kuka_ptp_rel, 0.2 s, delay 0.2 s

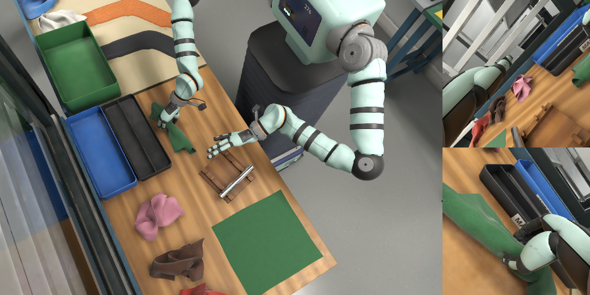R joints 77 22 -95 74 54 -61 103, 548 0 819, 0 0 -100, 99 14 0, 18, tips 13 25 104, 18 56 105, 4 57 105. L joints 34 66 -62 132 15 -82 114, 443 219 917, 41 -1 -91, -91 0 -41, 25, tips 47 -87 62, 22 -121 82, 4 -129 85. Torso joints 293. Base. Camera 751 552 1938, -27 -31 -91, -87 49 8

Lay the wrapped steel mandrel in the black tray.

R: GRIP(3.8)
R: SET_thumb({thumb_x -1.5, thumb_y -17.3, thumb_z 6.8})
R: SET_index({index_x 0.4, index_y 11.8, index_z 4.3})
R: SET_middle({middle_x -0.1, middle_y 6.5, middle_z 2.0})
L: GRIP(24.4)
